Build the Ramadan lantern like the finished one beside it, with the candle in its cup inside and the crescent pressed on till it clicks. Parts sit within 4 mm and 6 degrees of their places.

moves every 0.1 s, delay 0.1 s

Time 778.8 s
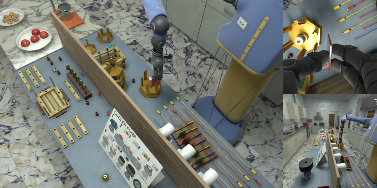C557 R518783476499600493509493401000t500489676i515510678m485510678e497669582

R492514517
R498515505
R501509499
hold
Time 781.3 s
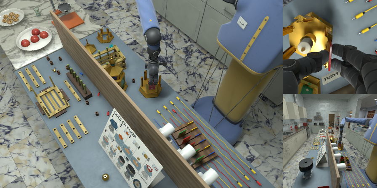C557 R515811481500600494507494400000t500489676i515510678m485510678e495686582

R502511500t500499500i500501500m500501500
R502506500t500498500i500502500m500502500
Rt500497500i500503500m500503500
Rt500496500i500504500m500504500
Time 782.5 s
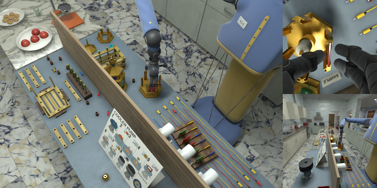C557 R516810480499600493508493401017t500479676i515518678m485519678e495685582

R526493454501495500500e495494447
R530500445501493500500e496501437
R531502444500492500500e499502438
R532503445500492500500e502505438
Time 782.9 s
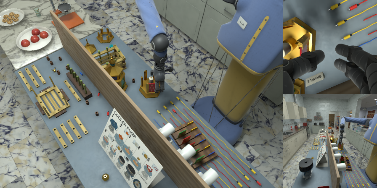C557 R526806459500600494516494401018t500479676i515519678m485519678e493682554

R532503445500491500500e504506440
R532503445499490500500e508507440
R532503445499490500500e511505441
R532503444500491500500e514505441
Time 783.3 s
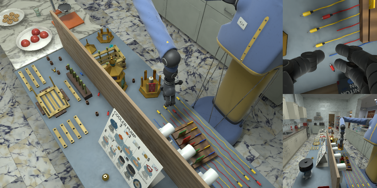C557 R539807435501600494530494405018t500479676i515519678m485519678e496683526

R531503444500492500500e517508442
R531504444500493500500e519509444
R530506446499494500500e521509447
R526513455499495500500e520513455
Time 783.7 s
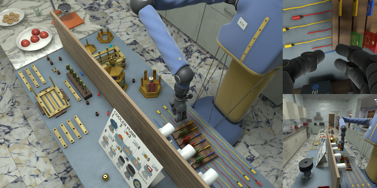C557 R550809413502600496539495408018t500479676i515519678m485519678e502685505

R520518466499497500500e515517468
R511519482e508517483
R504516495
R500509500
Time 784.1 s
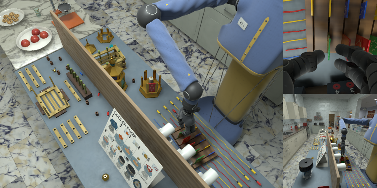C557 R559817398503600496544495410018t500479676i515519678m485519678e509692489

hold
hold
hold
R502506500
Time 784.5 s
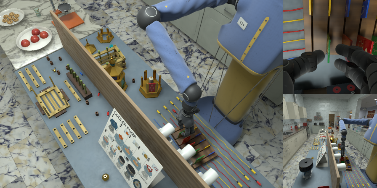C557 R558819398503600495544494410018t500479676i515519678m485519678e509693489

R502512500
R501515500
R501512500
R502507500
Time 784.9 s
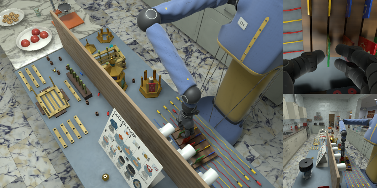C557 R558824398503600495544494410018t500479676i515519678m485519678e509696489

R502502500
hold
Rt500504500i500496500m500495500
Rt500505500i500495500m500494500
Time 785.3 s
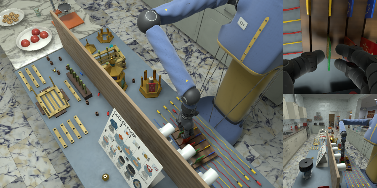C557 R559826398502600495544494410017t500480676i515519678m485519678e510698489

Rt500505500i500495500m500494500
Rt500505500i500495500m500494500
Rt500505500i500495500m500494500
Rt500505500i500495500m500494500
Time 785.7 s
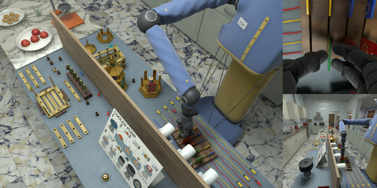C557 R559826398503600495544494410005t500485677i515513678m485512679e510698489

Rt500501500i500495500m500498499
Rt500503499i500498499m500497498
R501499500t500507497i500496498m500493497
R501496500t500512494i500493496m500490496
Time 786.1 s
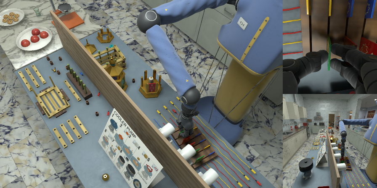C557 R558826398503600495544494410001t500487677i515510678m485510678e510698489

R501492500i500492496
R502487500t500512495m500490496
R502483500e500488501
R501484499
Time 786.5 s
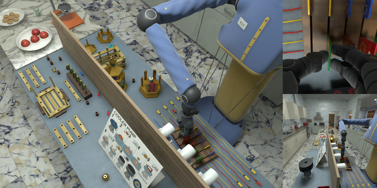C557 R559821398503600495544494410000t500488676i515510678m485509678e509694489

R501488499t500511495
hold
R501498500
hold
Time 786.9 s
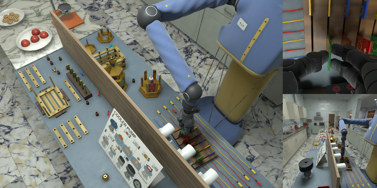C557 R559818398502600495544494410000t500488676i515510678m485509678e509692490

hold
R501491500
R500482504500499500500
R495475517500497500500
R490473531500495500500
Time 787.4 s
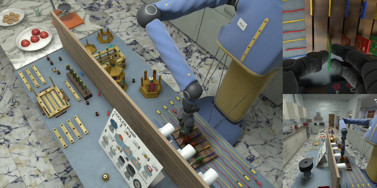C557 R558815399503600495544494411000t500488676i515510678m485509678e509690491

R485474544500493500500e482478543
R481476553500490500500e482478550
R480478556501487500500e481480557
R481479556501486500500e484482558
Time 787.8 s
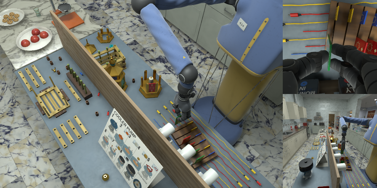C557 R552804416502600494554494416000t500488676i515510678m485509678e502680509

R481479556501485500500e486484561
R481479556501484500500e489483563
R480479556501484500500e492483565
R480479556501485499500e496485566
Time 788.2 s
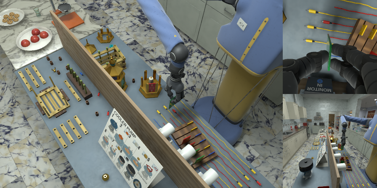C557 R543795441503600494571494430000t500488676i515510678m485509678e496672536

R480479557501485499500e499487568
R480479556501486500500e502489568
R480479556501487500500e506490568
R481482555501489500500e508495569
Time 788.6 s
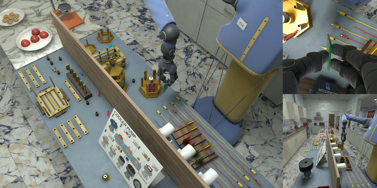C557 R534785469505600495586493449000t500488676i515510678m485509678e497665573

R484494547501493500500e508503556
R488508535501496500500e505510539
R494515518
R498515505
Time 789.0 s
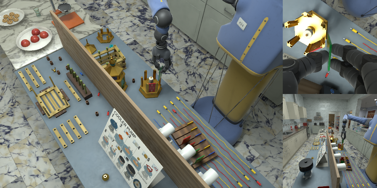C557 R528784487506600495590493458000t500488676i515510678m485509678e500666589

R501509499
R502502499
hold
hold
